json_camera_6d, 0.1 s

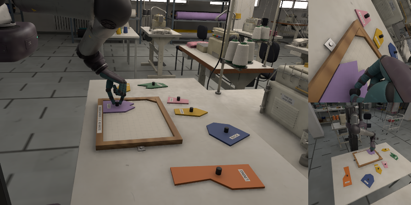R -153 -4 965, 2 100 8, 99 -3 15, 3, tips 15 33 124, 16 58 125, 7 44 69, -10 40 61, -21 38 55. Base. Camera 427, 4 -91 -40
{"arm": {"position": [-0.153, -0.004, 0.965], "rotation": [-0.155, -0.079, 0.985, 0.988, -0.028, 0.153], "gripper": 0.003, "thumb": [0.015, 0.033, 0.124], "index": [0.016, 0.058, 0.125], "middle": [0.007, 0.044, 0.069], "ring": [-0.010, 0.040, 0.061], "little": [-0.021, 0.038, 0.055]}, "base": [0.000, 0.000, 0.000]}

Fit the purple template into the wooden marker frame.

{"arm": {"position": [-0.153, -0.004, 0.965], "rotation": [-0.155, -0.079, 0.985, 0.988, -0.027, 0.153], "gripper": 0.006, "thumb": [0.015, 0.030, 0.124], "index": [0.016, 0.061, 0.125], "middle": [0.007, 0.044, 0.070], "ring": [-0.010, 0.040, 0.061], "little": [-0.021, 0.039, 0.054]}, "base": [0.000, 0.000, 0.000]}
